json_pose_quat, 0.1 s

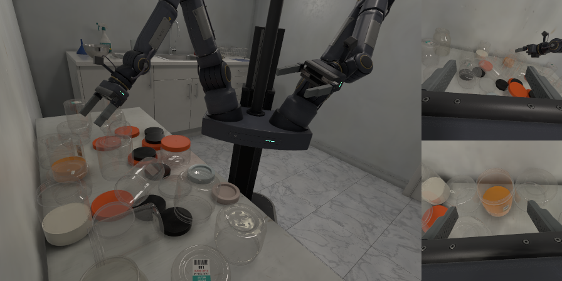R 436 -521 182, 62 -39 -68, -58 -81 -6, 110. L 381 51 347, 52 -84 -17, -80 -55 25, 110. Camera 1009 -85 449, -89 -10 -44, -16 98 9
{"right": {"position": [0.436, -0.521, 0.182], "rotation": [0.096, 0.868, -0.291, 0.390], "gripper": 0.110}, "left": {"position": [0.381, 0.051, 0.347], "rotation": [0.381, 0.712, -0.283, 0.517], "gripper": 0.110}}

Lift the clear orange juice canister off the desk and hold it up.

{"right": {"position": [0.447, -0.526, 0.177], "rotation": [0.111, 0.868, -0.308, 0.374]}, "left": {"rotation": [0.382, 0.711, -0.283, 0.518]}}
